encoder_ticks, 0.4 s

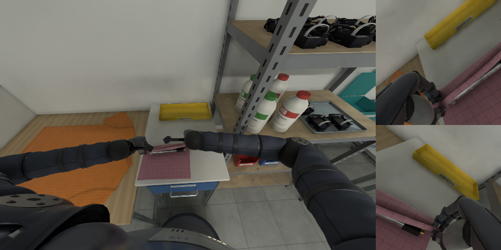R joints 68 10 -97 98 -150 75 -94, 483 95 59, -1 5 -100, 97 23 0, 0, tips 15 40 123, 20 55 125, 4 54 125, -13 50 122, -28 52 109. L joints 19 75 -53 133 18 -66 83, 401 297 58, 1 -5 -100, -97 -23 0, 0, tips 16 -40 123, 20 -54 125, 4 -56 124, -13 -51 121, -28 -53 110. Torso joints 784. Base. Camera 127 16 633, 65 13 -75, 20 -98 0
2817,2158,950,3160,338,2899,974,0,15,40,123,20,55,125,4,54,125,-13,50,122,-28,52,109,2262,2898,1444,3564,2258,1303,2994,0,16,-40,123,20,-54,125,4,-56,124,-13,-51,121,-28,-53,110,784,0,0,2048

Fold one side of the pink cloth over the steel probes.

2814,2168,945,3195,328,2919,992,21,15,27,124,21,67,126,4,66,125,-13,66,123,-28,67,110,2249,2907,1442,3586,2243,1294,3011,22,15,-27,124,21,-67,126,4,-68,125,-13,-65,122,-29,-67,110,784,0,0,2048
